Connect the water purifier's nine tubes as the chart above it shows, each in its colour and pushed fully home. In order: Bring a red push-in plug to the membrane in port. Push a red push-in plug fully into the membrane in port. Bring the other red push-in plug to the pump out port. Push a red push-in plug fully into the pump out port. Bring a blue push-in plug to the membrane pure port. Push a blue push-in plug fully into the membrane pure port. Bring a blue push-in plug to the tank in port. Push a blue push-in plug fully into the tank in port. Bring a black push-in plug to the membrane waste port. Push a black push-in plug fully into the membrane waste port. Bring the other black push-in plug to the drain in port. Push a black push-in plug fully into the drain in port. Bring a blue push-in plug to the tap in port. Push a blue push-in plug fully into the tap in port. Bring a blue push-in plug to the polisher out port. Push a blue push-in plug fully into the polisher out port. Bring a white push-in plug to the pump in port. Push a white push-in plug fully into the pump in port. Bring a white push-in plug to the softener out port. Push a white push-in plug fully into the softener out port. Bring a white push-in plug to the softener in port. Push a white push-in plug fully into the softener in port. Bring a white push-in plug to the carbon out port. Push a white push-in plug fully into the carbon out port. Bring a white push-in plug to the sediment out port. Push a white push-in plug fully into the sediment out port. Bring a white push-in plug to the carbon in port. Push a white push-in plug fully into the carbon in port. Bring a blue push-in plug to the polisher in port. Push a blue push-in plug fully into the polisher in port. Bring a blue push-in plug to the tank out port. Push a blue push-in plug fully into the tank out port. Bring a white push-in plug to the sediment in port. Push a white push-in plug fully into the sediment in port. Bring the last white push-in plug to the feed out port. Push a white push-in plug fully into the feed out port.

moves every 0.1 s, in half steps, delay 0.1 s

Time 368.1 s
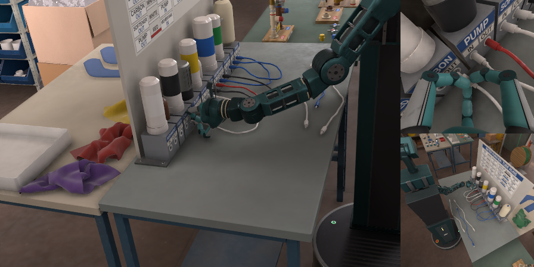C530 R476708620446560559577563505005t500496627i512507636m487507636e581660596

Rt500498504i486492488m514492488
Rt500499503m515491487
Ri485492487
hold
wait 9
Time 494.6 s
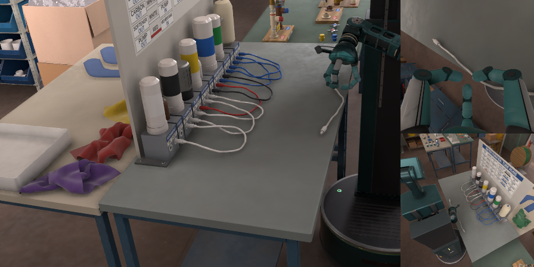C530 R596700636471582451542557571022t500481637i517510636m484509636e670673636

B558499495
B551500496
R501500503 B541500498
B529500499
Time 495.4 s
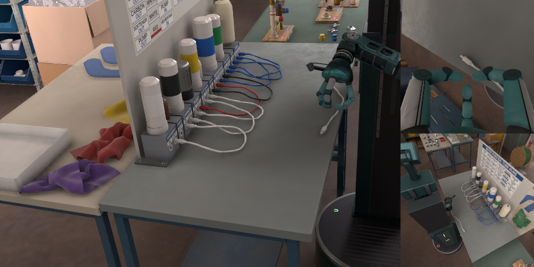C530 R584701606470582451543557570022t500481637i517510636m484509636e659673604

hold
hold
R487512483500498500500
R474524469
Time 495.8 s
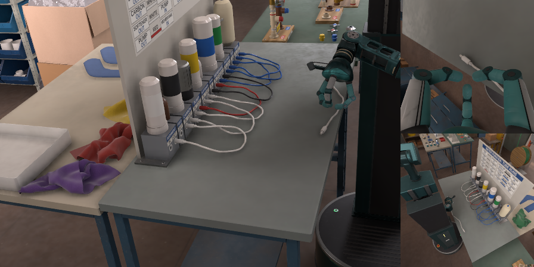C530 R584701607470582451543557570022t500481637i517510636m484509636e659673605

R469536463500496500500
R469542465
R475542471502498501500
R483538481
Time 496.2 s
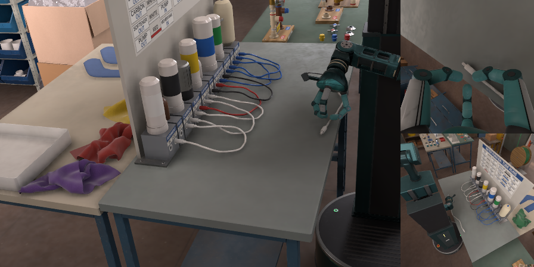C530 R579707600472582450542557571022t500481637i517510636m484509636e661674611

R492532490499498502500
R498528496
R498516499
R500510500i500500501
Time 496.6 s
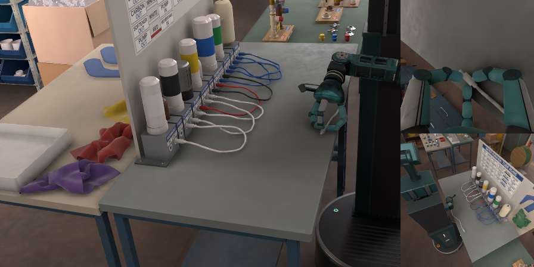C530 R576714597472582450540558571021t500481637i517510636m484509636e660674613

hold
hold
Rt500505500i496498501m503498501
hold
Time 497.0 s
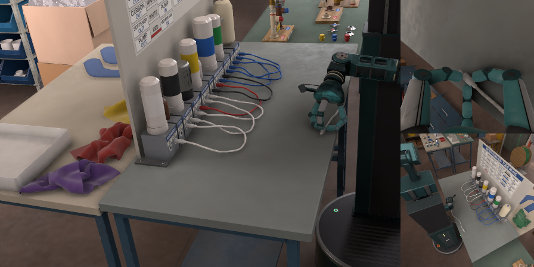C530 R576714597472582450540557571021t500481637i516509636m484509636e660674613

Rt500505500i496498500m504498501
Rt500501500i499499500m499500500
Rt500503497i494497496m505497496
hold
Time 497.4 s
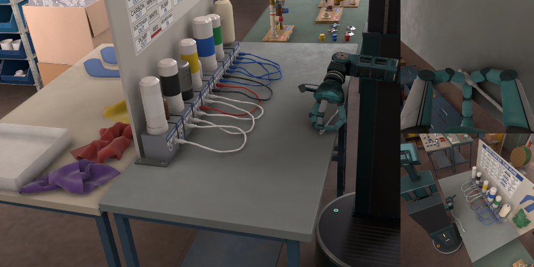C530 R576714597472582450540557571014t500486637i513508637m486508637e660674613

R499500497
R499484497t500501500i494497496m506497497
R501462498i493496495m507496496
R500444500i492496495m508496495
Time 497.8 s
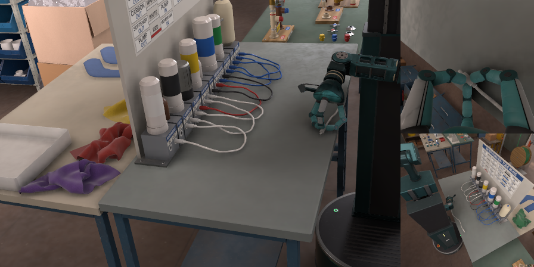C530 R576713597472582450541557571012t500489634i513508636m486508636e661674613

R502442501t500501500i492496494m509495494
R500452500t500502499i491495493
R500470500i490495493m510495493
Ri489495492m511494492
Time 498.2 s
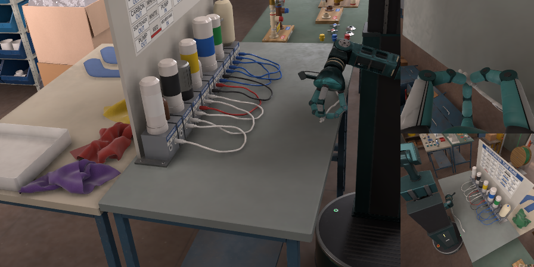C530 R576702597472582450540557571011t500489634i513508636m486508636e660674613

R500496500t500502499i488494491m512494491
Ri488494491m512494491
R500500500i487494490m513493490
Rt500502500i486493489m514493489
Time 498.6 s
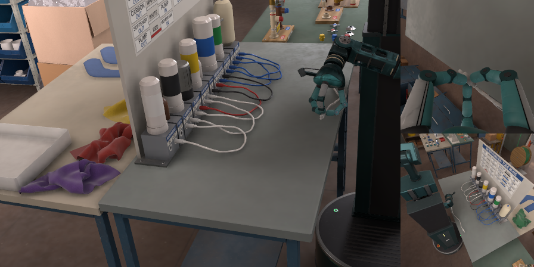C530 R576700597472582450540557571010t500490633i513507636m486508636e660675613

Ri485493489m515493489
Ri485493488m515493488
Rt500503499i484493487m516492487 B504500499
Ri483492486m517492486 B513500499
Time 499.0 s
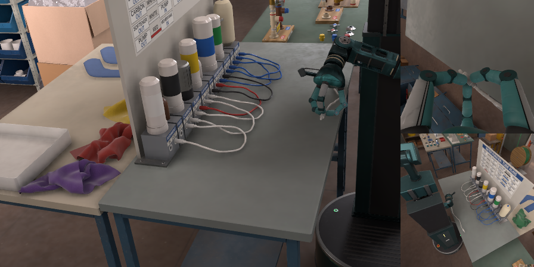C530 R576700597472582450540557571010t500491633i513507636m486508636e660675613

Ri483492485m517492485 B526500500
Rt500504499i482492485m518492485 B539500500
Ri482492484m518492484 B551500499
Ri482492484m518492484 B558500499
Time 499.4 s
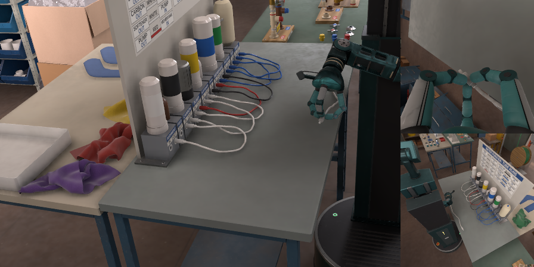C530 R574700591471582450540558571010t500491633i513507636m486508636e656674604

Rt500502500i482492485m518492485 B563500499
Ri482493485m518493485 B565500499
Rt500501500i483493485m517493485 B563500499
Rt500501501i483494486m517493486 B558500499
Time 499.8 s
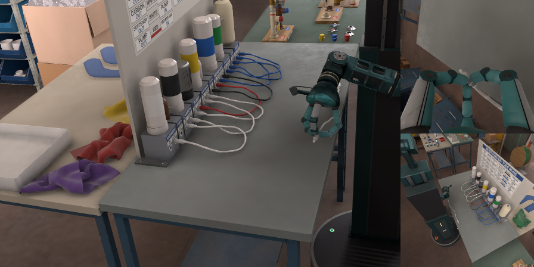C530 R564700563472582450540557571010t500491633i513507636m486508636e647674579

Ri482494485m518493485 B551500499
Rt500500501i482494485m518493485 B542500499
Ri482494485m518493485 B529500500
Rt500500501i483494485m517494486 B516500500
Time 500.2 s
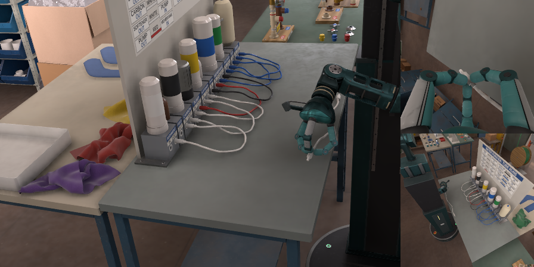C530 R556701542472582450541557571010t500491633i513507636m486508636e640674558

Rt500500502i482494485m517494486
Ri482494485m518493485
Ri482494484m518493484
Ri482495485m518494485
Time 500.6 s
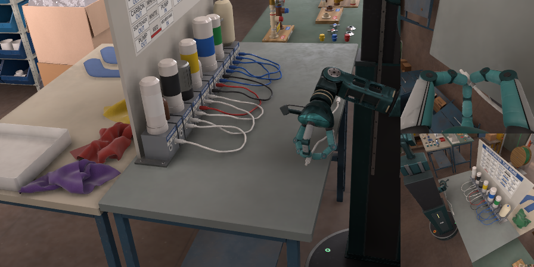C530 R555700539471582450541557571010t500491634i513507636m487508636e638674555

Rt500499502i483495486m517494486
Ri483495486m517495486
Ri483495487m517495487
Ri483495486m516495487
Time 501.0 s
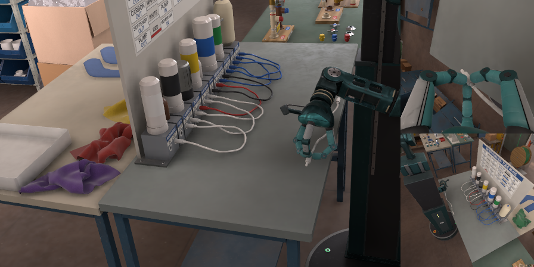C530 R555701539471582450541557571010t500490635i513507636m487508636e638674555

Ri483495487m516495487
Ri484496487m516495488
Rt500500501i484496487m516495488
Ri484496487m516495488
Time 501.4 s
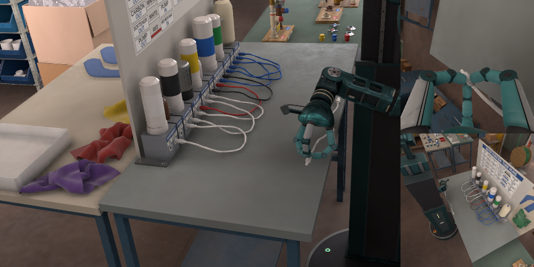C530 R555700539471582450541557571010t500490635i513507636m487508636e638674555

Ri484496487m516495487
R493500503499504502500i484496488m516496488
R474502508497514505500i484496488m516496488
R452504514495526509500i484496488m516496488
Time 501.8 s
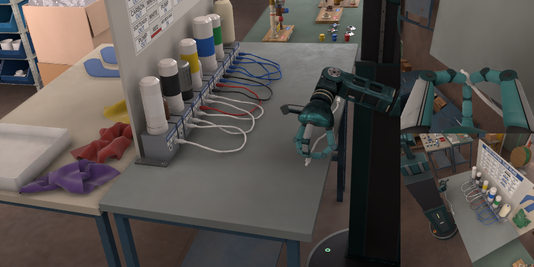C530 R555700539471582450541558571011t500489636i512507636m487508635e638674555

R433504523495538513500i484496488m516496488
R420504529494544518500i484497488m516496488
R414504535493548519500i484497488m515496488
R413502537495550520500i484497488m515496488
